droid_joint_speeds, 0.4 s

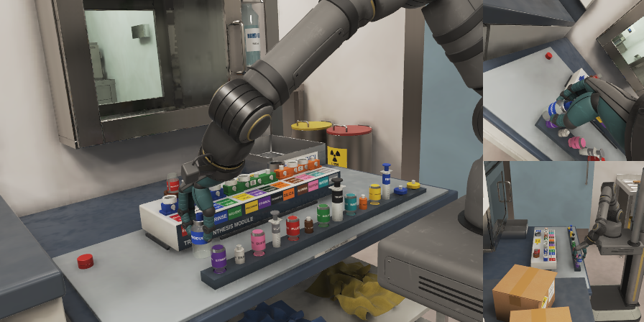R joints -48 27 18 102 -58 50 102, 351 382 887, 0 0 -100, 100 0 0, 24, tips 13 21 105, 20 57 105, 6 57 106. Torso joints 501. Base. Camera -170 691 1145, 77 -59 -25, -62 -78 -7

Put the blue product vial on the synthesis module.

[0.48, -0.44, -0.10, 0.30, 0.25, -0.32, -0.61, 0.89, 0.000, 0.000, 0.000, 0.000, 0.000, 0.000, 0.000, 0.000, 0.000, 0.000, 0.000, 0.000, 0.000]
